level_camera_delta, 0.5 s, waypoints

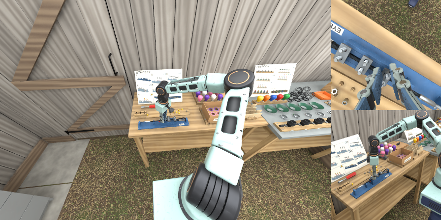R -14 644 514, -1 100 0, -60 0 -80, 18. Base. Camera 725, 0 73 69, 100 0 0

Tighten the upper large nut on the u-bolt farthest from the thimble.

R498501498500535500491 B500500500
